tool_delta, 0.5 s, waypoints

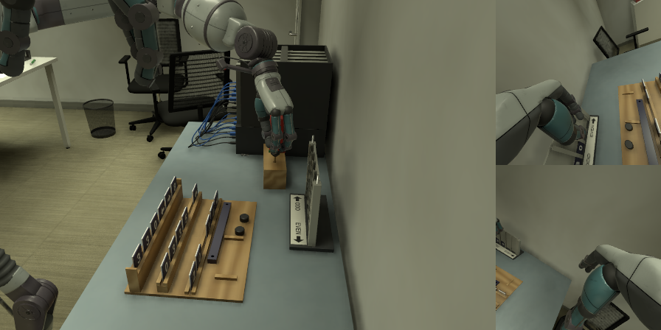R -170 94 397, 0 100 0, 100 0 -8, 119, tips 21 -14 152, 30 130 154, 6 130 155. L 63 413 885, 3 100 -3, -47 4 88, 14, tips 21 -41 154, 30 -75 154, 6 -76 155. Base. Camera 1433, 0 47 88, 100 0 0

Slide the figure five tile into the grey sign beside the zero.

R500500500t500500500 L561518526499502566501t500500500i500500500m500500500 B500500500
